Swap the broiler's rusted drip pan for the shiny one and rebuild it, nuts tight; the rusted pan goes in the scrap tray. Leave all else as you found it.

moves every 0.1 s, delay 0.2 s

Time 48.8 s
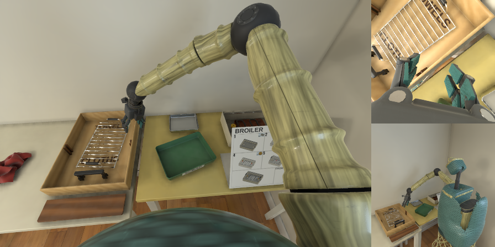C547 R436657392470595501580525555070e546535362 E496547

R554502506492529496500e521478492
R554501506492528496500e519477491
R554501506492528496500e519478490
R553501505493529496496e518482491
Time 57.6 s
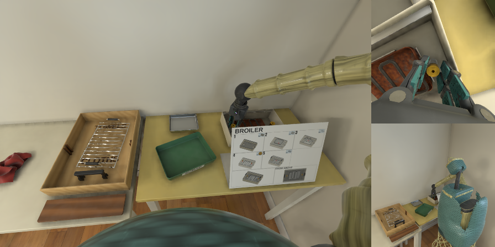C547 R572671407500600500426500567034e637541336 E496547

R499499500500552499500
R499499500500552499500e487485504
R500499500500553500500
R500499500500554500500
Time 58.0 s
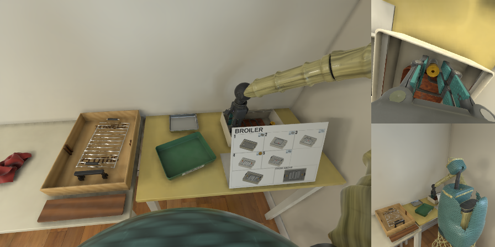C547 R572671407500600500495500600033e633537337 E496547

R499499500500552499500
R499500500500549499500
R499500499500547499500e488490503
R500499500500550500500
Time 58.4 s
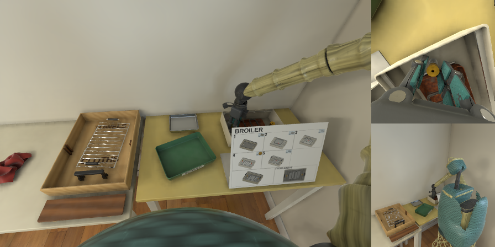C547 R571671407500600499568501574033e626531339 E496547

R500499500500553500500
R500499500500554499500e474481507
R499499500500554499500
R498499500500555499500
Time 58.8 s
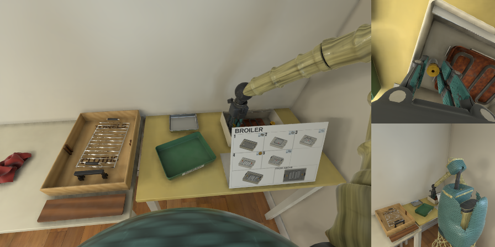C547 R572671407499600500600501508033e620526341 E496547

R499500499500555499500e467483507
R500499500500555499500
R500499500500555499500e465484506
R499499500500555500500
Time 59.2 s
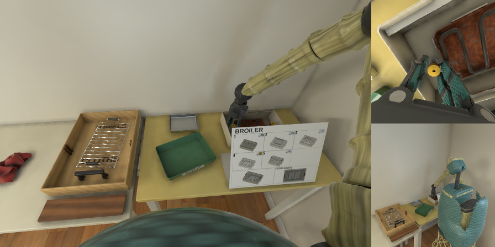C547 R572671407500600500574500433033e608518344 E496547

R499499500500553500500
R500500500500549499500e485495502
R500500500500535499487e504502499
R501500499499500500500
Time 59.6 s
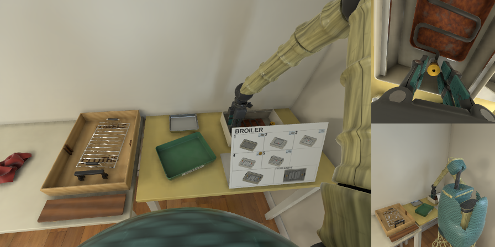C547 R572671407499600500501500400033e594512346 E496547

R501500499499469500500
R501500500500452500500
R501500500500446501500
R500500500500444501500
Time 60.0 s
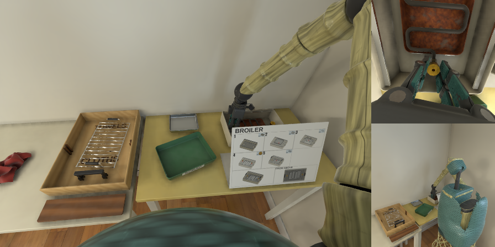C547 R571671406500600499493499400026e599514345 E496547

R500500500500444501500e533517493
R499500500500445501500
R499500501500445502500
R499500501500445502500e527519493
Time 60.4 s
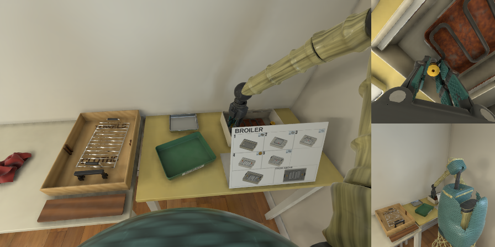C547 R572671406501600499568499427025e613521343 E496547

R499500501500445502500
R499500501500445501500
R499500501500445501500
R499500501500446502500
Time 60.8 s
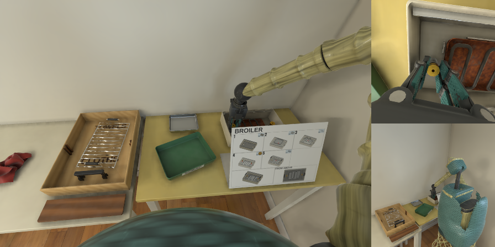C547 R572671407501600499600499500025e624529340 E496547

R499500500500447502500
R499500500500448501500e512513496
R499500500500448501500
R499500501500448501500
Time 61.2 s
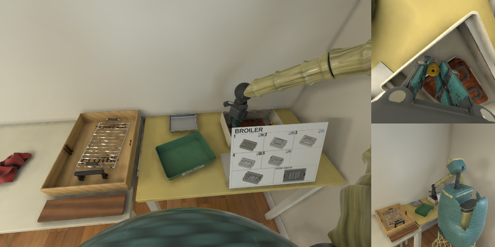C547 R572671407500600500570500572025e632536338 E496547

R499500500500448501500
R499500500499448501500
R499500500499448501500
R499500500500447501500
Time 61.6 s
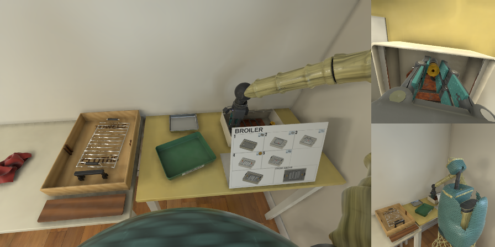C547 R572671407500600500499500600025e637541336 E496547

R499500500500447501500
R499500500500448501500
R499500500500448501500
R499500500500448501500
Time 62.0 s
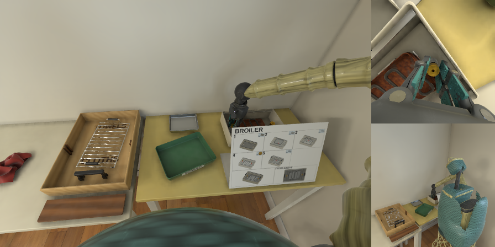C547 R572671407500600499429501570025e640545335 E496547

R499500500500448501500
R499500500500450501500
R500500500500453501500
R500500500500465501500
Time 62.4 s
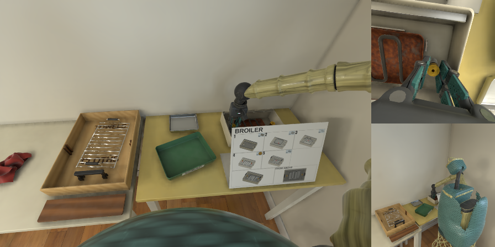C547 R572671407501600499400501500025e642549334 E496547

R500500500500483501500
hold
hold
R500500500500518500510
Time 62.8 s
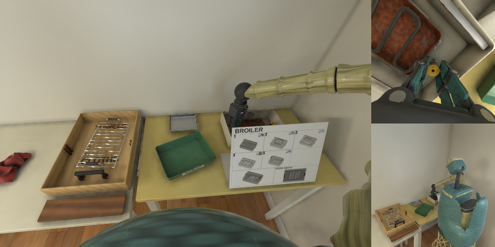C547 R572671407500600500413500451025e643550334 E496547

R500500500500537500508e496494502
R499500500500548500500e486480506
R499499500500551500500e483476507
R499498500500552499500
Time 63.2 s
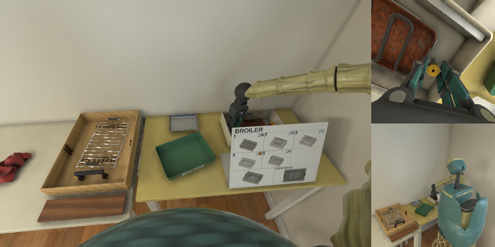C547 R572671407500600500403500475035e642549334 E496547

R499499499499552499500
R500500499500552500500
R500500500500553500500
R499499500500552499500e489487504
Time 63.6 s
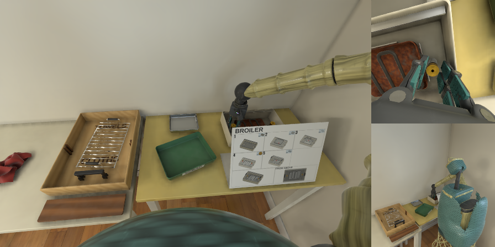C547 R572671407500600499413500550033e637541336 E496547

R499499500500552499500
R499499500500552499500
R500499499500552500500e486486504
R500500499500551500500
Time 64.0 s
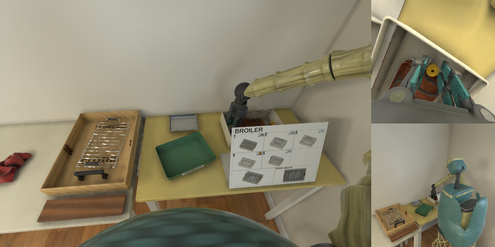C547 R572671407500600500474500596033e633537337 E496547

R499499500500548499500
R499499500500547499500e491492503
R499499500500549499500
R500500499500553500500
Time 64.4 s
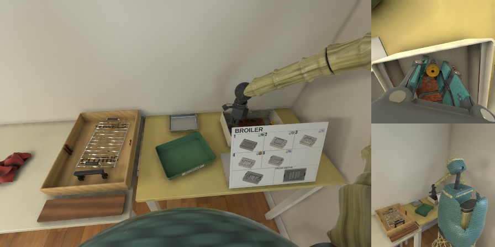C547 R572671407500600500547500588033e627530339 E496547

R500499500500555500500
R499499500500555499500e476482506
R499499500500554499500
R499499500500555499500e470481507
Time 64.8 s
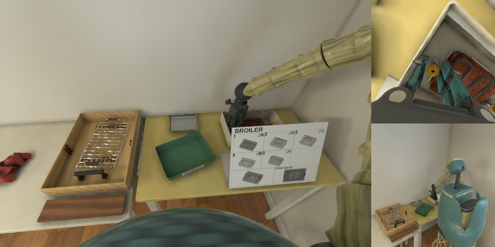C547 R572671407500600500595500530033e621526341 E496547

R499500499500555500500
R499499500500554500500e467483506
R500499500500554499500
R499499500500555499500
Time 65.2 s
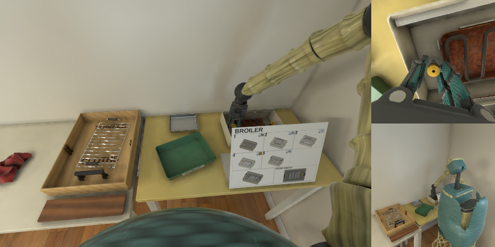C547 R572671407500600500587500450033e609519344 E496547

R499499499500555499500
R500499500500553499500
R500499500500549500500e485496503
R499500499500537500487e508503499
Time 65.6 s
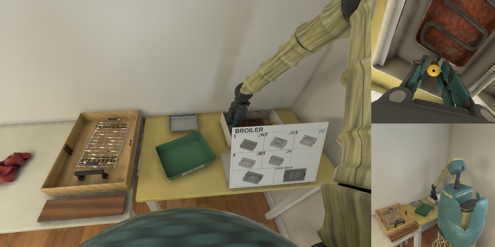C547 R572671407500600500522500403033e594512346 E496547

R500500499499504500500e530510496
R501500499499471500500e537514495
R501500500500453500500
R500500500500446501500
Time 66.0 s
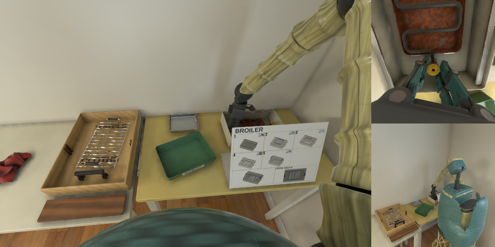C547 R572671407500600500477500403025e596513346 E496547

R500500500500444501500
R500500500500445501500
R500500501500445501500e530518493
R500500501500445501500
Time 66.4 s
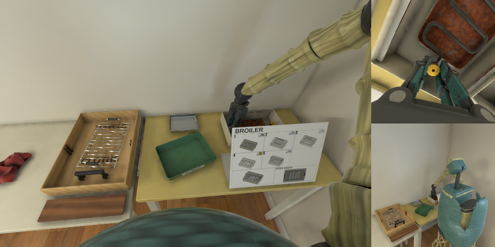C547 R572671406501600499550499413025e611519343 E496547

R499500501500445501500
R499500501500445502500
R499500501500444502500e521517494
R499500501500445502500
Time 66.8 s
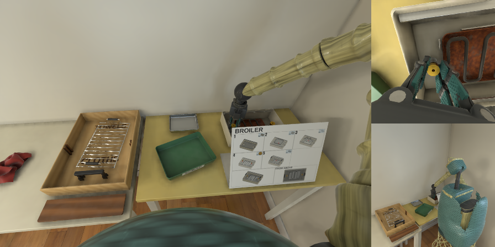C547 R572671406501600499597499477025e622527341 E496547

R499500501500446501500
R499500501500447501500
R499500501500447502500
R499500501500448502500
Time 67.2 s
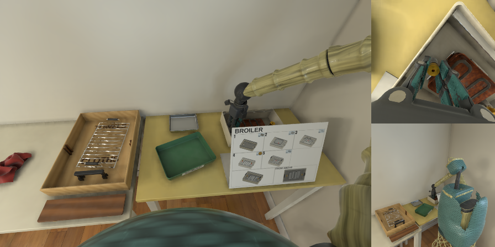C547 R572671406501600499584500555025e630534338 E496547

R499500500500448501500
R498500500500447501500
R498500500500447501500
R498500500500447501500
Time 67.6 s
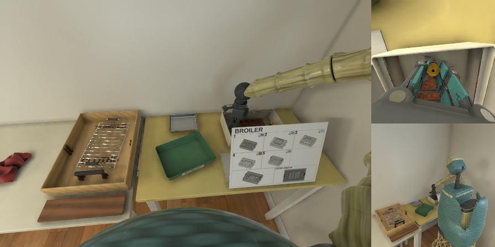C547 R572671407501600500530500595024e635540337 E496547

R499500500499448501500
R499500500499448501500
R499500500500448501500
R499500500500447501500
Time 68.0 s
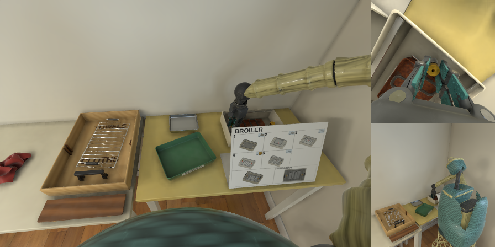C547 R572671407501600500445501584024e639544335 E496547

R499500500499447501500
R499500499500448501500
R499500499500450501500
R499500499500453501500
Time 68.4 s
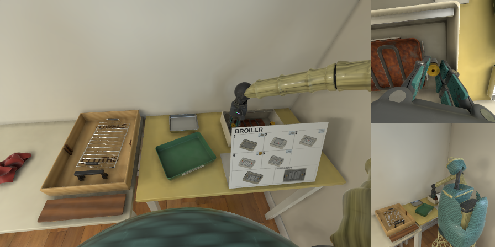C547 R572671407500600500402501520024e641548334 E496547

R499500499500463501500
R499500500499481501500
hold
hold
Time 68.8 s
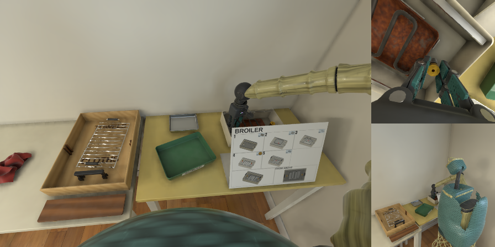C547 R572671407500600500411500455024e643550333 E496547

R500500499500518500510
R499500499500537500509e494489502
R499499500500547500500e485477506
R499499500500551499500
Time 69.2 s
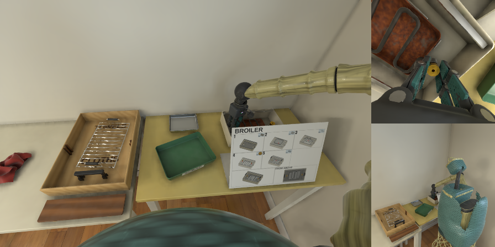C547 R572671407500600500408500460029e643550333 E496547

R499498500500552499500
R500500499500552499500
R501500500500552500500e491488503
R500499500500553500500
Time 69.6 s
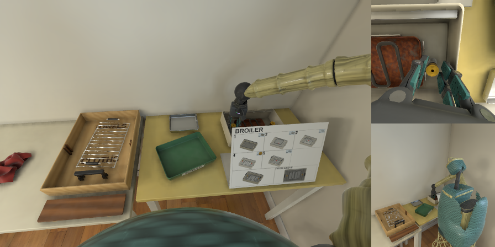C547 R572671407500600500405500532034e638542336 E496547

R498499500500553499500
R499499499500552499500
R500499500500552499500
R500500500500552500500
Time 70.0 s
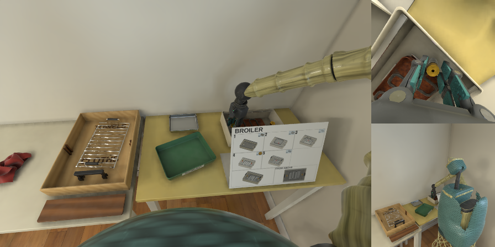C547 R572671407500600500456500590034e634537337 E496547

R500500500500553500500e485485505
R499499500500554500500
R499498500500552499500e487489504
R499499499500549499500
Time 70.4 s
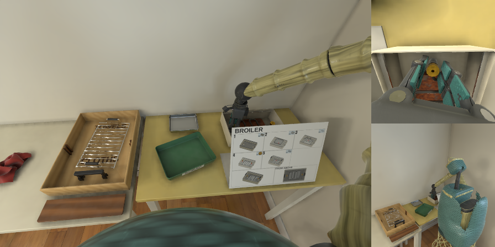C547 R572671407500600500522500597034e628532339 E496547

R500499500500547500500
R500500500500550500500
R499500499500553499500
R498499499500555499500e472481507
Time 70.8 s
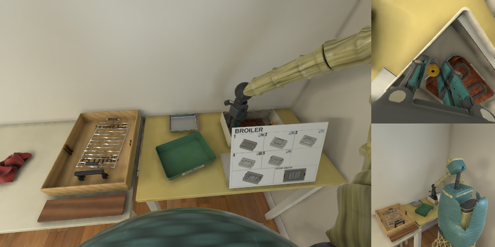C547 R572671407500600500588500547034e623527340 E496547

R499499500500555499500
R500499500500554499500e468483507
R500499500500554500500
R499499500500555500500e466484506
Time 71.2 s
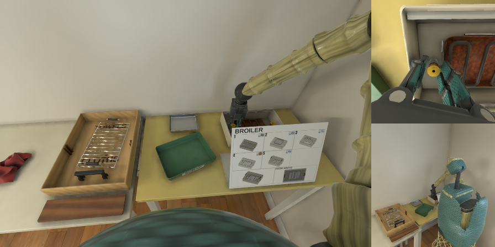C547 R572671407500600500595500469034e612520343 E496547

R499500499499555499500
R499499500500554499500
R499499500500553499500
R500499500500549500500e484495502
